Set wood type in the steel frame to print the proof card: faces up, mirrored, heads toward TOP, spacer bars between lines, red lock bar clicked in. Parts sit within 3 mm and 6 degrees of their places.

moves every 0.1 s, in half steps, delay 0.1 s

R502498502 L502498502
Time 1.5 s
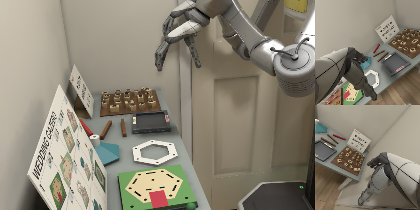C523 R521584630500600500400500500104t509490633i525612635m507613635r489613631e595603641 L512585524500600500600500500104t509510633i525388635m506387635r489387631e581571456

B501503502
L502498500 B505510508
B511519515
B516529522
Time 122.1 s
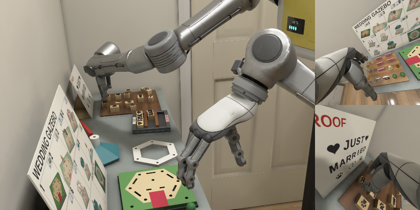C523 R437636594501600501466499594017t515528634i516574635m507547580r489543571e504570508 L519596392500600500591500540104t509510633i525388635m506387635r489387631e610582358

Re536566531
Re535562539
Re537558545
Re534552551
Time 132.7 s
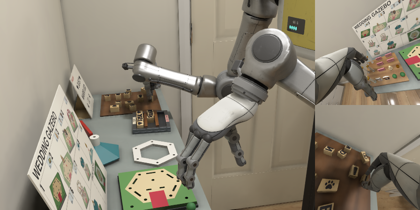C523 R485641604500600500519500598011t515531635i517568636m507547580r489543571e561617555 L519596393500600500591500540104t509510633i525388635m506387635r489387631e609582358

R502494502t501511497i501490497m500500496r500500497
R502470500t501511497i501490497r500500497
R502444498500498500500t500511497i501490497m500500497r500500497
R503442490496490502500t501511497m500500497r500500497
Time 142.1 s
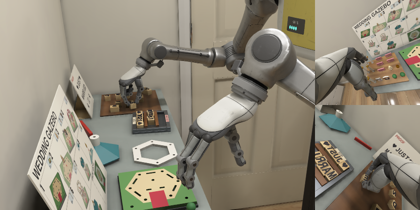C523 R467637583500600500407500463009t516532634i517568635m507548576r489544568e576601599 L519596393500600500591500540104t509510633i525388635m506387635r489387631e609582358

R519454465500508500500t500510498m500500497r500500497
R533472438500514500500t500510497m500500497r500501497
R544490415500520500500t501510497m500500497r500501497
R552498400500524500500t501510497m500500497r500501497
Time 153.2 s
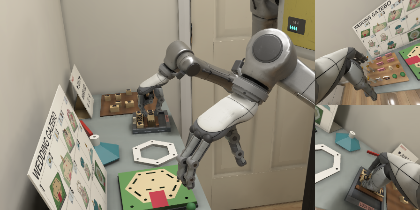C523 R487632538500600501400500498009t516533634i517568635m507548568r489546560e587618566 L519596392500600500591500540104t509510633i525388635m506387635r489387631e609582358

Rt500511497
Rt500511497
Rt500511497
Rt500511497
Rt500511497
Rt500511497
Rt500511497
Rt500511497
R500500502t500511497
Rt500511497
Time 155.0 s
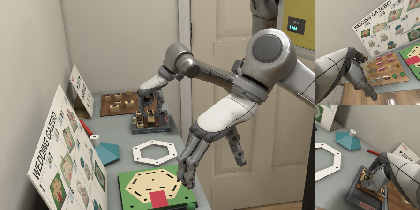C523 R486634539500600501400500498009t516533634i517568635m507548568r489546560e587618566 L519596392500600500591500540104t509510633i525388635m506387635r489387631e609582358

R502512500t500511497
R502512502t500510497
R502510502t500510497
R502506504t500510497
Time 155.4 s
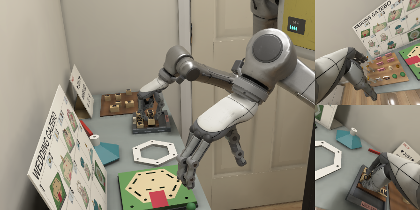C523 R487637539500600501400500498009t516533634i517568635m507548568r489546560e589618566 L519596392500600500591500540104t509510633i525388635m506387635r489387631e609582358

R502506504t500511498
R502508502t500511498
R502508500t500511497
R502506500t500511497
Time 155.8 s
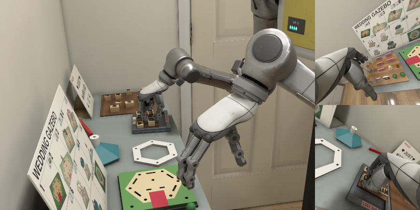C523 R487639539500600501400500498009t516533634i517568635m507548568r489546560e590618566 L519596392500600500591500540104t509510633i525388635m506387635r489387631e609582358

Rt500505499i501494499
R502500500t500499500i500499500
Ri500501500
hold
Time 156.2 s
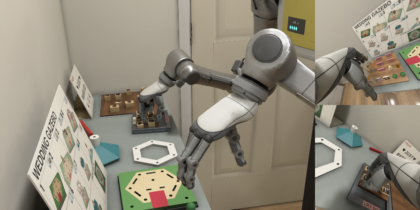C523 R487640539500600501400500498010t516532634i517569636m507548568r489546560e590618566 L519596392500600500591500540104t509510633i525388635m506387635r489387631e609582358

Rt500499500i500501500
Ri500501500
Rt499496500i500504500
hold
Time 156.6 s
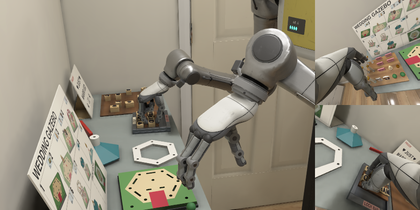C523 R487640539500600501400500498013t515531634i517570636m507548568r489546560e590618566 L519596392500600500591500540104t509510633i525388635m506387635r489387631e609582358

Ri500502500m500499505r500498505
Rm500498508r500497507
Rm500499509r500497507
Rm499500506r500499506
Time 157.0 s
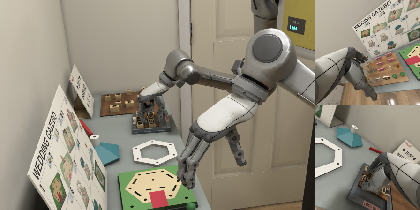C523 R487640539500600501400500498017t515527634i517574636m507547573r489544565e590618566 L519596392500600500591500540104t509510633i525388635m506387635r489387631e609582358

Rm499501504
hold
Rm500500502
R500490500r500500501
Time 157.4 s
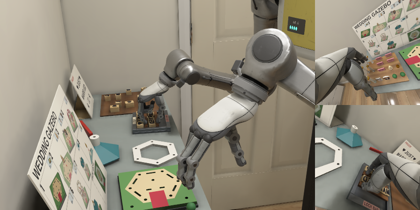C523 R487640539500600501400500498017t515527634i517574636m506547579r489543570e590618566 L519596392500600500591500540104t509510633i525388635m506387635r489387631e609582358

R502474500
R497464510500506498500
R490464525500518496500
R476472550499536490500
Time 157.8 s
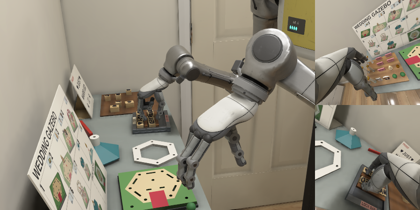C523 R486635540500600501400500499017t515527634i517574636m507547580r489543571e588618566 L519596392500600500591500540104t509510633i525388635m506387635r489387631e609582358

R464486578497556484500
R454496599497570484500
R452500609497578490500
R451498613500580496500e425490482
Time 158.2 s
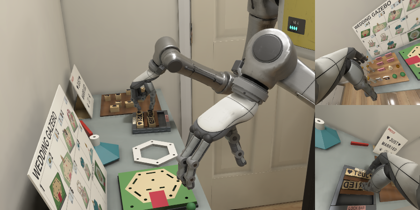C523 R481632552508600497405509530017t515527634i517574636m507547580r489543571e575619561 L519596392500600500591500540104t509510633i525388635m506387635r489387631e609582358

R453498613504582500500e427486490
R456498607510578507500
R458498599515574509500
R466500584518562507500
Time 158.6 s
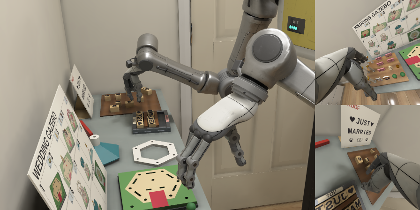C523 R469632578506599491443511582017t515527634i517574636m507547580r489543571e560616558 L519596393500600500591500540104t509510633i525388635m506387635r489387631e609582358

R475508560514544505500
R487514537510528505500
R497516516508512503500
R500514504
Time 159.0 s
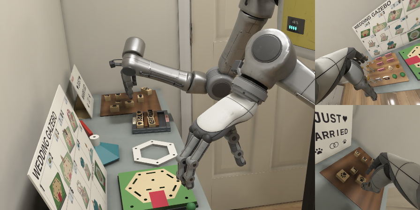C523 R463634592501600498475502597017t515527634i517574636m507547580r489543571e551614557 L519596393500600500591500540104t509510633i525388635m506387635r489387631e609582358

R502508500
R502504500
hold
R502500500
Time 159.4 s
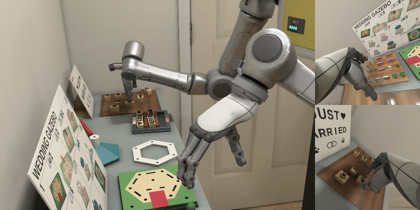C523 R463636593500600500476500597017t515527634i517574636m507547580r489543571e552614556 L519596392500600500591500540104t509510633i525388635m506387635r489387631e609582358

hold
hold
R502506500
R502514500
R502520500
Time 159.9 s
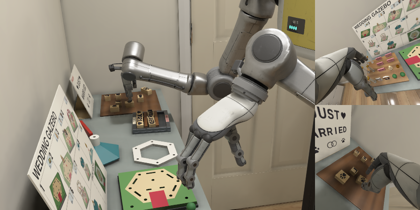C523 R463637593500600501476500597017t515527634i517574636m507547580r489543571e552614556 L519596393500600500591500540104t509510633i525388635m506387635r489387631e609582358

R502522500t500503500i499498500
R502516500t501506500i500495500
R502506500i500494500
R502500500t501505500i500494500
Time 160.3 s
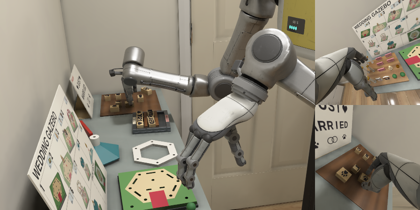C523 R463641593501600500476500597013t515530634i516572636m507547580r489543571e553615556 L519596393500600500591500540104t509510633i525388635m506387635r489387631e609582358

Rt500501499i500498499
Rt500505498i500494498m500500499r500500499
Rt501510497i502490497m500500497r500500497
Rt501512497i502489497m500500496
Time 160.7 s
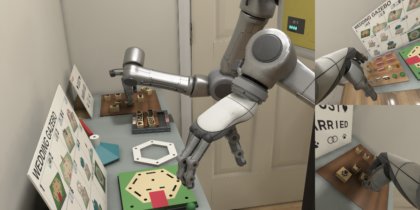C523 R463642593500600501476500597010t515532634i516569635m507547580r489543571e553615556 L519596393500600500591500540104t509510633i525388635m506387635r489387631e609582358

Rt501512497r500500497
R502492500t501511497m500500497r500500497
R502468500t501511497m500500497r500500497e489496507
R502444498t501511497m500500497r500500497e483494511
